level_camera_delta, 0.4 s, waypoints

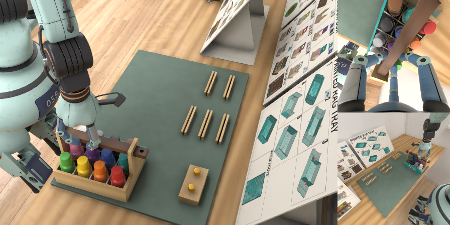R -186 690 582, -2 100 2, -31 2 -95, 27, tips 0 -25 147, 17 10 145, -17 10 146. Base. Camera 821, 1 72 70, 100 -2 0

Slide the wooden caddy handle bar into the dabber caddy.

R490500503500500500485t500507497i500495499m500494499 B500500500
